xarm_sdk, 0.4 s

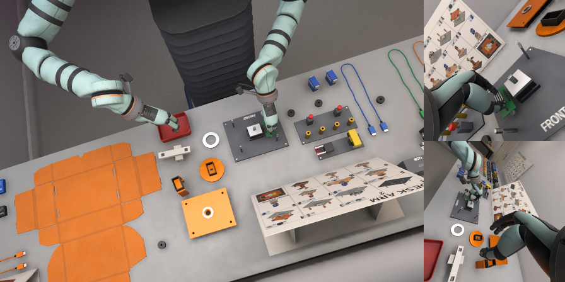R 426 -206 243, 0 0 -100, 54 84 0, 42, tips 13 12 105, 20 67 106, 5 67 106. L 447 94 45, 0 0 -100, -100 -1 0, 9, tips 13 -24 104, 13 -54 105, 6 -38 53. Base. Camera 854 -46 1124, -36 -5 -93, 26 95 -15
right.set_servo_cartesian([425.9, -206.3, 242.7, 179.9, -0.2, 147.6])
right.set_gripper_position(444)
right.move_thumb(12.7, 11.8, 104.6)
right.move_index(20.4, 66.6, 105.7)
right.move_middle(5.5, 66.5, 105.7)
left.set_servo_cartesian([446.6, 94.4, 45.1, 179.8, 0.2, -89.5])
left.set_gripper_position(93)
left.move_thumb(12.8, -24.4, 104.5)
left.move_index(13.0, -53.9, 105.3)
left.move_middle(5.8, -37.8, 53.1)
base.move(0.0, 0.0, 0.0)

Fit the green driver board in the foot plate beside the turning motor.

right.set_servo_cartesian([425.9, -206.4, 242.7, 179.9, -0.2, 147.6])
right.set_gripper_position(445)
right.move_index(20.4, 66.7, 105.7)
right.move_middle(5.5, 67.1, 105.6)
left.set_servo_cartesian([444.1, 95.5, 40.7, 181.3, -0.7, -88.7])
left.set_gripper_position(0)
left.move_thumb(13.7, -35.3, 101.4)
left.move_index(14.5, -43.4, 102.1)
left.move_middle(5.8, -37.3, 53.8)
